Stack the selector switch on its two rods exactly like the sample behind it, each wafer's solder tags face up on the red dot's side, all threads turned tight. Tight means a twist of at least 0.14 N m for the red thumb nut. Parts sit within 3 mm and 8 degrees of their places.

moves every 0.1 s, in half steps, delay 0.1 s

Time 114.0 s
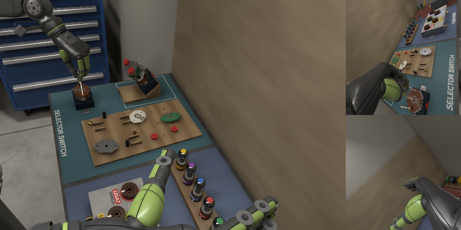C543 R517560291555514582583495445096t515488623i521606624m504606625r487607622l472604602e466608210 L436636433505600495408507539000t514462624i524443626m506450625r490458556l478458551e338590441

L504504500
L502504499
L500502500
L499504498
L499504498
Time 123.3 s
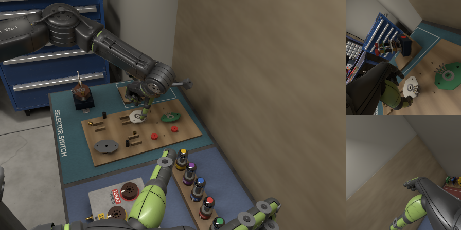C543 R517560291555514582583496445096t515488623i521606624m504606625r487607622l472604602e466608210 L486658422479598493535501406033t515487624i515420625m506457574r490460566l479461560e436587423

L496516500e502504496
L494514501
L496506500
L496502500
hold
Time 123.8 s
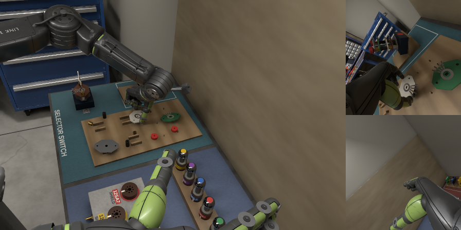C543 R517560291555514582583495445096t515488623i521606624m504606625r487607622l472604602e465607210 L486661422480598493535500406033t515487624i515420625m506457574r490460566l479461560e436588422

hold
hold
Lt500495500i500505500
hold
Lt500495500i500505500
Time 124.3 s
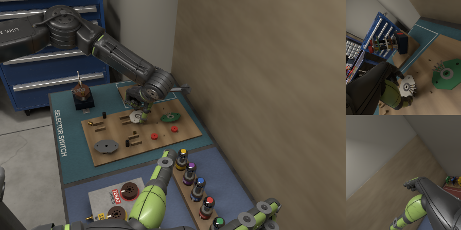C543 R517560291555514582583495445096t515488623i521606624m504606625r487607622l472604602e465607210 L486661422480598493535500406029t515484624i515423626m506457574r490460566l479461560e436588422

Lt500496500i500505500
Lt500496500i500506500
Lt500496500i500501500
Li500505499
Lt501489498i502513497m500499498r500500498l500500498
Lt501482496i502520495m501500497r500500497l500500497
